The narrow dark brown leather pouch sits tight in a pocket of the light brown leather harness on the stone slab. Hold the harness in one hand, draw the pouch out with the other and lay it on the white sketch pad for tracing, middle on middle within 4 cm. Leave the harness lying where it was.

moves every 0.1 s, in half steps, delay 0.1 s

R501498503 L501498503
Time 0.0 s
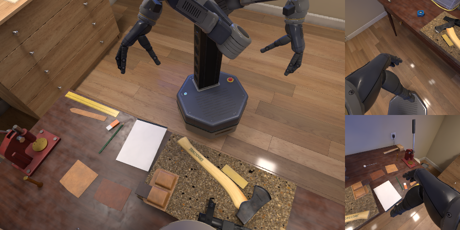C559 R466637380512588453402503479096t515488623i521606624m504606625r487607622l472604602e546639405 L585658397452588496433466566096t515512623i521394624m504394625r487393622l472396602e542640464

Rm500498500
Ri498500500m500481499r500489501l500498501
Ri496500500m500456485r500458494l502476507
Ri495500500m502444462r502436467l506446496
Rm502458456r503448447l507438468
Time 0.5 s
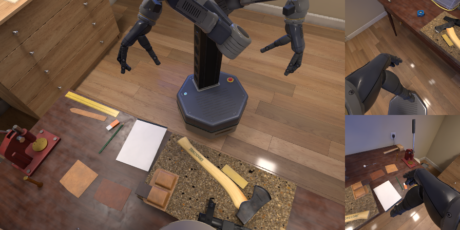C559 R466637380512588453402503479087t515488623i518605624m504574618r487579621l473590608e545639405 L585658397453588496433466566096t515512623i521394624m504394625r487393622l472396602e542640464

Ri498500500m502481468r502475456l504461454
Rl502488462
Rm500498493
Rt500501500i499499500m500500495r500501495l501500494 Lt500499500i500501500m500501500r500501500
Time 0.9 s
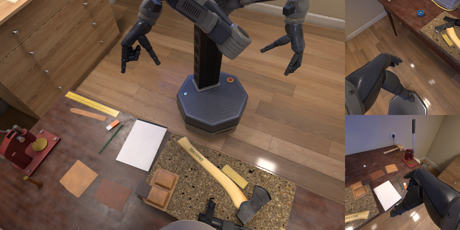C559 R466637380512588453402503479072t515488623i516605624m506544579r490539571l478539563e545639405 L585658397453588496433466566096t515512623i521394624m504394625r487393622l472396602e542640464

R500500496498498499500t500509501i499491501 L495498496496502500500t500491501i500509501m500509500r500509500l500507504
R498502486496494498500t500512501i500489501l500500499 L486494487488508497500t500489501i500513501m500512500r500512500l500509505
R496504476496490498500t500515501i500485501 L478490476482512496500t500485501i500514501m500512500r500512500l501509504
R497506470496488498500t500513500i500487500 L471488469476516495500t500487500i500512500m500512500r500512500l501510504
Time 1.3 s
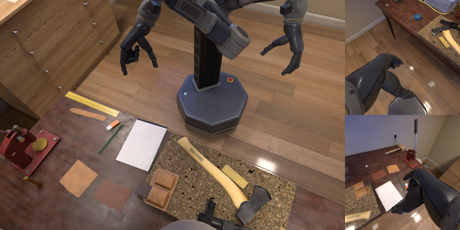C559 R465637378514587452403503476057t515498624i515595625m506544574r490540567l479539560e545638404 L583657394454588493435471570083t515503624i521405625m504403625r488403622l472403606e542641465

R495508464495488497500t500505501i500495501r500500499 L466486464472518494500t500487500i500512500m500512500r500512500l500508503
R493508459495486496500t500516500i501485500m500500498r500500497l500500498 L464486463472518494500t500487500i500511500m500512500r500512500l500510502
R493508455494484495500t500506500i500495500m501500500r500500499l501500500 L463486461470518493500t500494500i500505500m500510500r500510500l500506500
R493508450493482497500t501517498i501484498m500500498r500500498l500500498 L464486459470518493500t500496500i500505500m500505500r500505500l500504500e501522516
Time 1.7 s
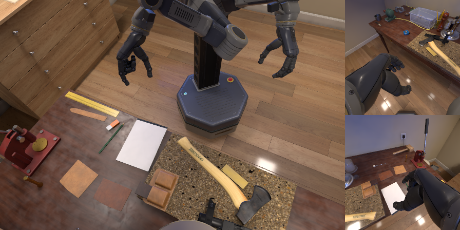C559 R464640368522585452406505466036t515511625i515581626m506544573r490540565l478539559e542637402 L575654385456588481444490583053t515487624i521420626m504418625r488417622l473415610e542645469

R493510448493482497500t500496500i500505500m500500501r500500501l500500501 L463486461470520493500t500502500i500501500m500500499r500503500l500504500
R493510448493482497500r500500501l500500501 L465486461470520493500t500492499i500506499m500501499l500504500
R493510448493482497500 L465486461469518494500t500498500i500501500m500502500
R491510449492482494500 L465486461469518494500t500491499i500505499m500503500
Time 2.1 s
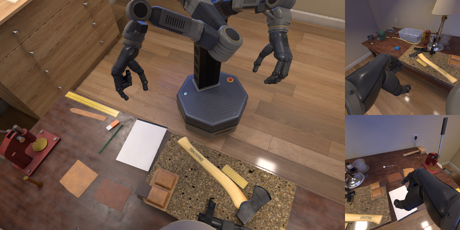C559 R462642356532582451412506453036t515512625i516582626m506544574r490540566l478539559e537636399 L566651375457585468458512590046t515483624i521424625m504421625r488422622l473420609e543650472

R491510449492482494500e474486485 L465486461470520493500t500502500i500498500
R491510449493482497500 L466486460470520493500
R493508448493482497500 L466486460469518494500m500500501
R493510448493482497500 L465486461471518495500e519522491
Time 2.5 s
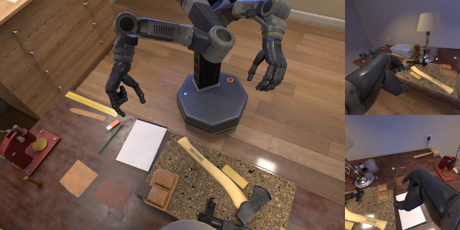C559 R460645344542578453420506440038t515510625i516583626m506544574r490540566l479539560e530633396 L558648365456579457473535590044t515483624i521423625m504423625r488422622l472420609e546657472

R492510447493482497500 L465486461471518495500e521520488
R491510449493482497500 L464486459470520493500e526522483
R491510449494484495500 L466488460470520493500
R492508447492484494500 L466486460469520494500
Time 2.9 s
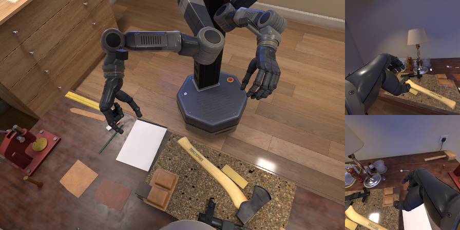C559 R459647332551574456430506429038t515510625i516583626m506544574r490540566l479539560e522632393 L550645355452570447489555583046t515484624i521423625m504423626r488422622l472420609e551662469

R493508448491482496500 L466486460469518494500
R493510448493482497500 L466486460469518494500
R493510450493484497500 L466486460469520494500
R492510452493484497500 L466488460470520493500
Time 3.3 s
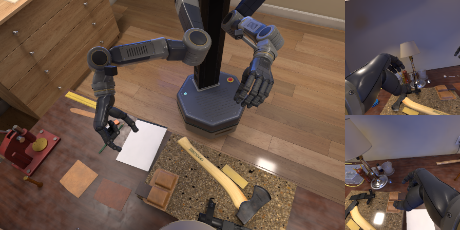C559 R457650319560569460441504419038t515510625i516583626m506544574r490540566l479539560e511630392 L541642345447560440503572569046t515484624i521423625m504423626r488422622l472420609e559666462

R492508456495486497500 L466488460470520493500e536496457
R495506460495488497500 L466486460469520494500
R495506464495488497500 L465484461471518495500
R496504467495488497500 L469486463474518494500
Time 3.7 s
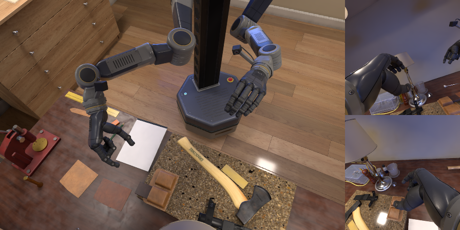C559 R455652309566566465451502413038t515510625i516583626m506544574r490540566l479539560e499629392 L533639335441549436517585550046t515484624i521423625m504423626r488422622l472420609e567666453

R496504471495490497500 L473486468476516495500
R497504474496492498500 L478488472478514496500
R498504477496494498500 L482490478481512498500
R498502481496494498500 L486490482484508497500
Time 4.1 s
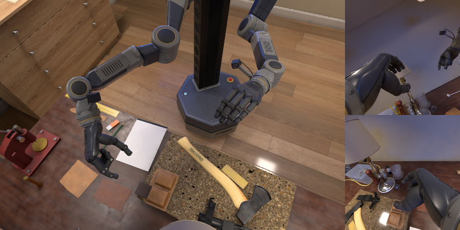C559 R454654302570564468458501409038t515510625i516583626m506544574r490540566l479539560e488627394 L526637327435541436525591532046t515484624i521423625m504423626r488422622l472420609e572658443

R498500490498496499500 L491490491490506498500
hold
hold
hold
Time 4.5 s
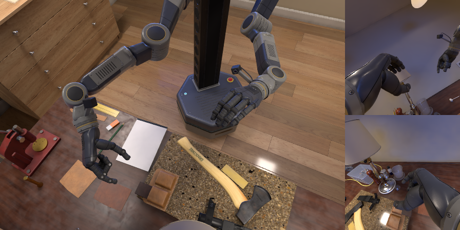C559 R454654300571563470461500408038t515510625i516583626m506544574r490540566l479539560e480626396 L524636325433538436527593526046t515484624i521423625m504423626r488422622l472420609e574652438

hold
R503498504
hold
R506496507 L501496507
R505494509 L503496508
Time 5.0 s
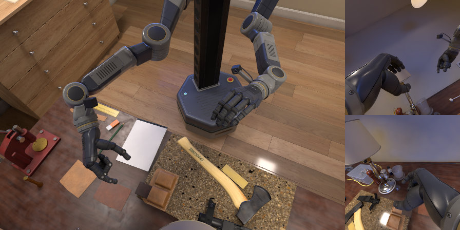C559 R454654300571563469460500408038t515510625i516583626m506544574r490540566l479539560e481626396 L524636325433538436527593526046t515484624i521423625m504423626r488422622l472420609e574652438

hold
hold
hold
hold
R503502504 L503502504
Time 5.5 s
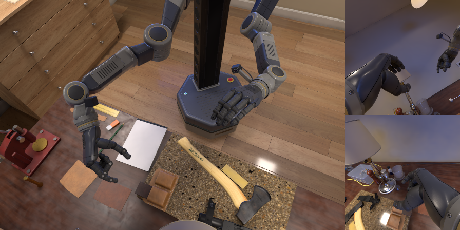C559 R454654300571563469460500408038t515510625i516583626m506544574r490540566l479539560e482626395 L524636326433538436527593526046t515484624i521423625m504423626r488422622l472420609e574653439

R503512504e493510501 L503512504e502510496
R502524505e493524501 L503526504e502524496
R503534504e495536502 L501534503e502534496
R503542504e495544502 L501542503e502538496
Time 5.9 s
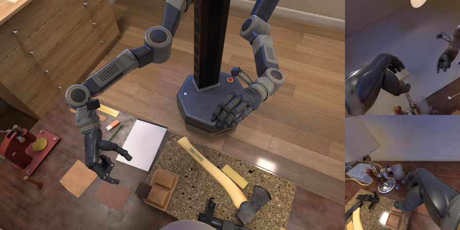C559 R454658300571563469460500408038t515510625i516583626m506544574r490540566l479539560e482629395 L524640326433538436527593526046t515484624i521423625m504423626r488422622l472420609e574656439

R503550504e494550504 L500550504e503542499
R502548505e492546503 L502548505e503540499
R502538505e495540502 L503540504e501536498
R502536505e495540502 L503538504e502536496
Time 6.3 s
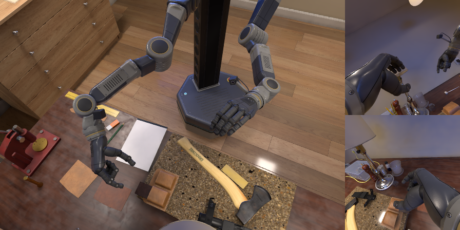C559 R454669300571563470460500408038t515510625i516583626m506544574r490540566l479539560e482639395 L524651326433538436527593526046t515484624i521423625m504423626r488422622l472420609e574666439

R503536504e495540502 L500536504e502536496
R503538504e492540503 L501538503e502536496
R503538504e492540503 L501538503e502536496
R501538503e495542502 L503538504e501538498
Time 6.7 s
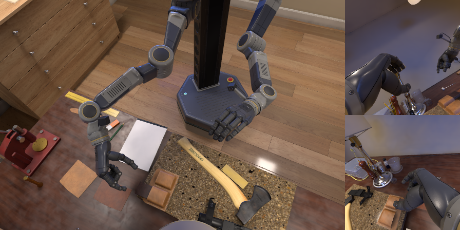C559 R454678300571563470461500408038t515510625i516583626m506544574r490540566l479539560e482648395 L524660326433538436527593526046t515484624i521423625m504423626r488422622l472420609e574675439

R502538505e495542502 L502538505e501538498
R502534505e495538502 L500536504e501536498
R503536504e495540502 L501538503e502536496
R503538504e492542503 L503540504e502538496
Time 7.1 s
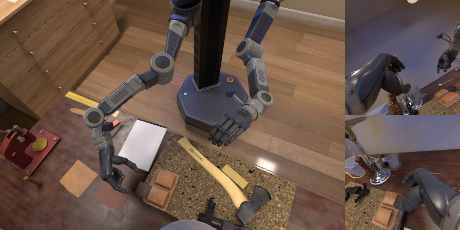C559 R454687300571563469460500408038t515510625i516583626m506544574r490540566l479539560e482657395 L524669326433538436527593526046t515484624i521423625m504423626r488422622l472420609e574684439

R503538504e492542503 L503538504e502536496
R503534504e495538502 L503534504e501534498
R500534504e495536502 L501534503e502534496
R500532504e495536502 L500532504e502536496
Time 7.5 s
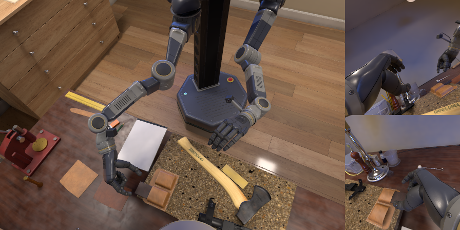C559 R454696300571563469460500408038t515510625i516583626m506544574r490540566l479539560e482666395 L524678326433538436527593526046t515484624i521423625m504423626r488422622l472420609e574693439

R503526504e495534502 L503526504e502534496
R503514504e495524502 L503516504e500522496
hold
hold
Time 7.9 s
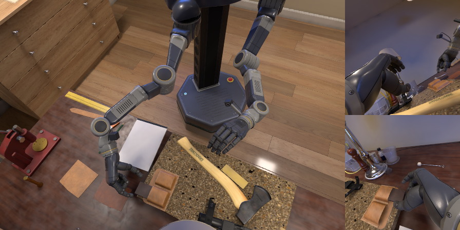C559 R454701300571563469460500408038t515510625i516583626m506544574r490540566l479539560e482673395 L525683326433538436527593526046t515484624i521423625m504423626r488422622l472420609e574700439

hold
hold
L501500503
R505502503
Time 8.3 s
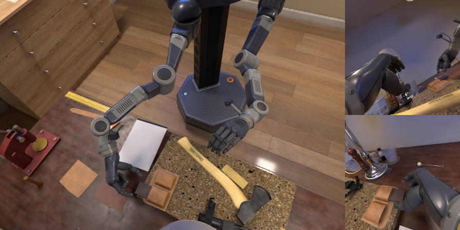C559 R454701300571563469460500408038t515510625i516583626m506544574r490540566l479539560e482673395 L524683326433538436527593526046t515484624i521423625m504423626r488422622l472420609e574700439

R516512499
R525522494
R528530493
R525530494498500499500
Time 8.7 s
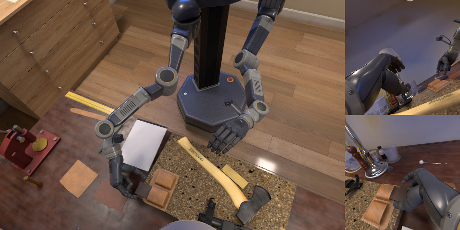C559 R458705299571563470461500408038t515510625i516583626m506544574r490540566l479539560e484675395 L524683326433538436527593526046t515484624i521423625m504423626r488422622l472420609e574700439

R520526496
R512518499
hold
hold
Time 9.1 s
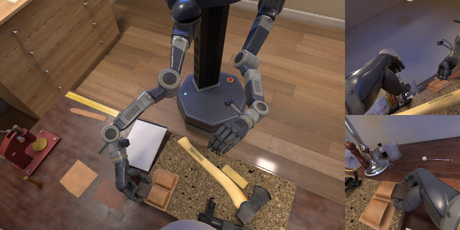C559 R461710298572563469461500408038t516510625i516583626m506544574r490540566l479539560e486678394 L524683326433538436527593526046t515484624i521423625m504423626r488422622l472420609e574700439

Rt499505500i500496500
Rt499512500i500489500
Ri500489500
Rt499511499i500489499
Rt499502499i500494499
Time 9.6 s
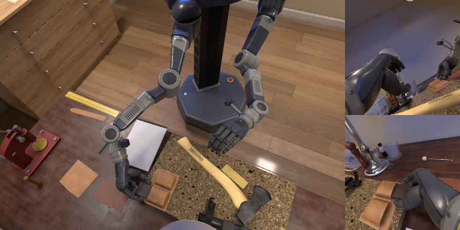C559 R461710298572563469461500408027t517518625i515576626m506544574r490540566l479539560e486678394 L524683326433538436527593526046t515484624i521423625m504423626r488422622l472420609e574700439

Rt499511497i501486497m500500498r500500498l500500498
Rt500519495i502479494m500500497r500500497l501500497
Rt501522495i503478494m500500497
R503496504t501523495i503477494m500500497r500500497l501501497
R503486504m500500497r500500497
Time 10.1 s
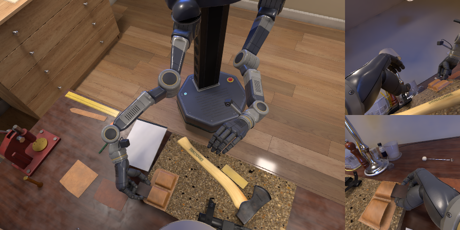C559 R461710298571563469460500408023t516520624i516571625m506544571r490540563l479539557e486678394 L524683326433538436527593526046t515484624i521423625m504423626r488422622l472420609e574700439

R503472504t500515497i501486497m500500497l501500498
R507462508m500500497r500500497l500500498
R510460511t501515497m500500497l500500498
R513464510t502517496i502485496m500500497r500501497l500500498
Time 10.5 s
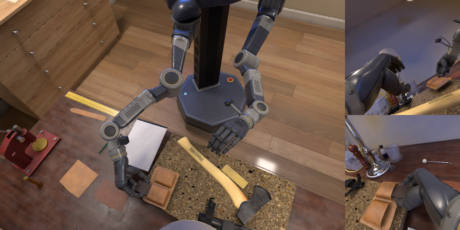C559 R462705298571563469460500408021t516521624i515569625m506544567r490540560l479540554e488676394 L524683326433538436527593526046t515484624i521423625m504423626r488422622l472420609e574700439

R510472511t502519496i502483496m500500497l500501498
R507484508t502522495i503481495m500500497r500501498
Rm500501498r500501498
Rt502523494i503478494l500501499
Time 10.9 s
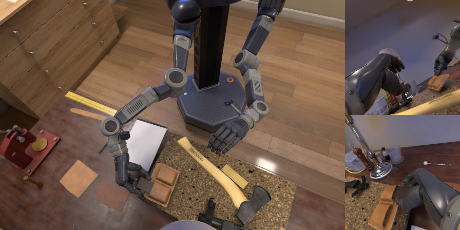C559 R463700300571563469460500408020t515522624i516569625m506544564r490541557l478541552e492675393 L524683326433538436527593526046t515484624i521423625m504423626r488422622l472420609e574700439

Rr500501499
hold
hold
R500500504r499501499
R498510504502500501500
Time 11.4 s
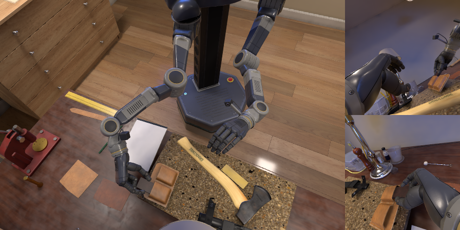C559 R463700300572563469461500408020t515522624i515569625m506545563r490542556l478541551e492675393 L524683326433538436527593526046t515484624i521423625m504423626r488422622l472420609e574700439

R497520505503500504500
R497526505502500505500
R497528505503500508500
R497524505504500511500t502519495i502483495r500501500
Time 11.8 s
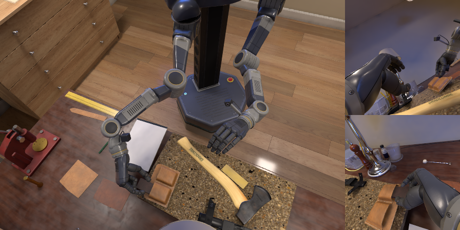C559 R462705300570565470460500408019t515522624i515569625m506545563r490543556l478542551e492677393 L524683326433538436527593526046t515484624i521423625m504423626r488422622l472420609e574700439

R498518504505500513500t502512498i501489498m500500499
R501510503507500514500t502509498i501492498
R503504504508500517500t501507499i501493499
R503502504508500521500t500503499i501497499m500500501
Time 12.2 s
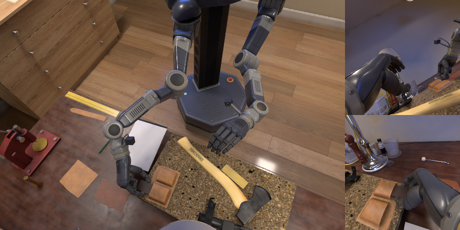C559 R461709300564572473461500408021t516522624i515569625m506545562r490543556l478542551e493678393 L524683326433538436527593526046t515484624i521423625m504423626r488422622l472420609e574700439

R504500502510500525500t499500500i500499500m500500501e517494497
R506500501513500528500t499499500i500501500
R506498501513500528500t499498500i500502500
R506496501513500528500t499497500i500503500
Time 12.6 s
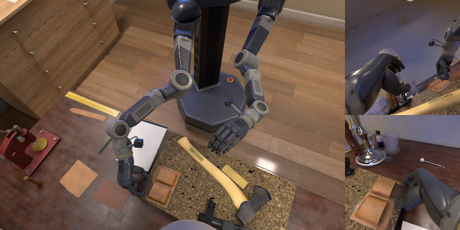C559 R461710300550584479461500408024t517519624i515572626m506545563r490543556l478542551e497677392 L524683326433538436527593526046t515484624i521423625m504423626r488422622l472420609e574700439

R506494501511500529500t499490500i500512500m500499505r500498503l500499504
R506490501510500527500t498488499i500514499m500500506r500499503l500499503
R506486501509500522500t499492500i500510500m500500506r500498506l501498506
R506484501506500516500t499498500i500502500m500500506r500499503l501499503
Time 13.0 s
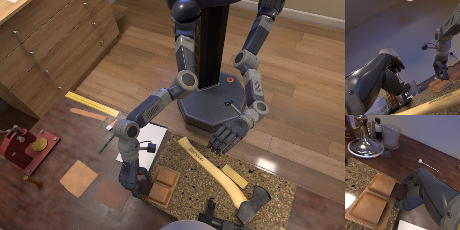C559 R461709300531594487461500408038t515510624i515583626m506544567r490542558l478541553e501677392 L524683326433538436527593526046t515484624i521423625m504423626r488422622l472420609e574700439

R503484504504500511500t500502500m500499505r500500502l500500503
R501488503m500499504r500500502l500500502
hold
Rr500500502
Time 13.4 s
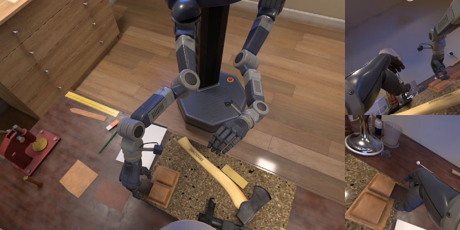C559 R462707300522597491461500408040t515509624i515585626m506544573r490541562l478540557e502676391 L524683326433538436527593526046t515484624i521423625m504423626r488422622l472420609e574700439

Rr500500502l501500501
Rr500500502
Rt500498500i501503500m500500504
Rt500491501i503510501m499505523r500499501
Rt500484500i505514500m499528544r500499501
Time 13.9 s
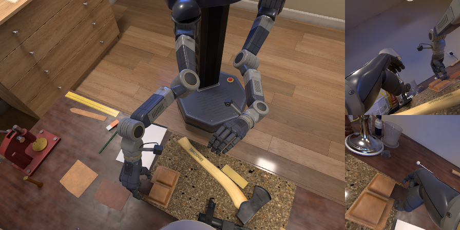C559 R462707300522597491461500408041t515509624i515586626m506543576r490541565l479539559e502676391 L524683326433538436527593526046t515484624i521423625m504423626r488422622l472420609e574700439

Rt500482499i506517498m500552544l500500501
Rt500487498i506512498m501556527
Rm502539508
hold
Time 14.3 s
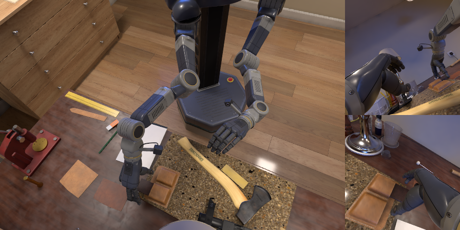C559 R462707300523597491461500408096t515489623i522605624m506596625r490540566l479539560e502676391 L524683326433538436527593526046t515484624i521423625m504423626r488422622l472420609e574700439

Rm500506500
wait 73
R501500503t500512502i500490502m500493500
R501504503501500503500t500517502i500485502m500488500
R500508504t500516501i500486501m500488500
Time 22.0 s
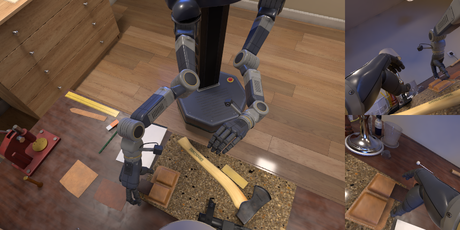C559 R462707300522597490461500408096t515490623i523604625m506605625r490540566l479539560e502676391 L524683326433538436527593526046t515484624i521423625m504423626r488422622l472420609e574700439

R503506504501500503500t500511500i500491499m500488500
R501504503501500503500t500504500i500492499m500488500
R501504503501500503500t500505500i501500500m500498500
R501504503t501514499i500496500m500495499r500500498l500500498
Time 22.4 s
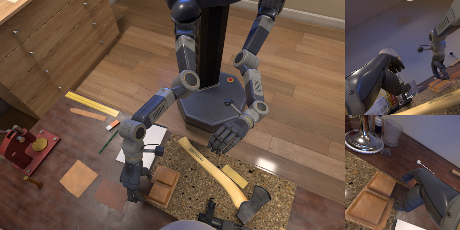C559 R462709300521598492461500408066t515507625i523588625m506589625r490540566l479539560e502677392 L524683326433538436527593526046t515484624i521423625m504423626r488422622l472420609e574700439

R503502504499500502500t500502500i500498500m500499500r500501500l500499500
R503500504t501509499i499492499m500492499r500500499l500500499
Rt500494500i500499500m500497500r500500501l501500501
hold
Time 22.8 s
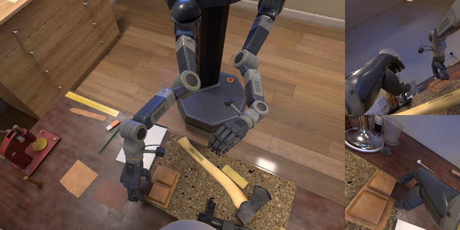C559 R462710300519598492461500408056t515514624i523584625m506587625r490540565l478539559e503678392 L524683326433538436527593526046t515484624i521423625m504423626r488422622l472420609e574700439

Rt499502500i500496500m500499500
Rt500511500i500488500m501500500
Ri500488500m501500500
R501498503t500506500m500499500
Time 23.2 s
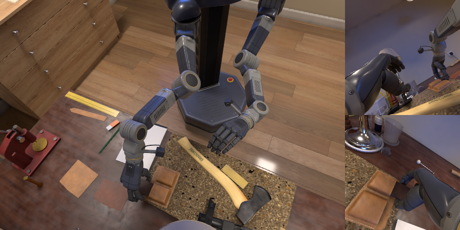C559 R462710300519598492461500408052t515516624i523578625m506587625r490540566l479539560e503678392 L524683326433538436527593526046t515484624i521423625m504423626r488422622l472420609e574700439

Rt500505499i500499499m499494499r500500499l500500499
Rt501506498i499498499r500500497l500500498
Rt501510498i499495499m500492499l500500497
R502486505i499493499m500492499r500500497
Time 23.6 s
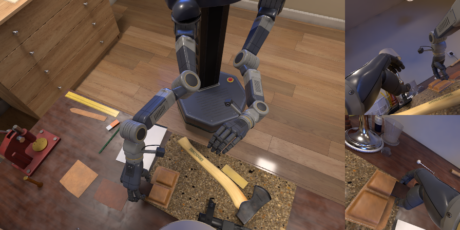C559 R462710300519598492461500408046t515520624i524576625m506586625r490540565l479539559e503678392 L524683326433538436527593526046t515484624i521423625m504423626r488422622l472420609e574700439

R504474506t501509499i499492499m500491500r500501497l500500498
R506464507t501510499i499490499m500494500l500501498
R509460509t501512498i499489499m500496500r500501498
R511462510t501514497i499488498m500495499r500501498l500501498e512480499
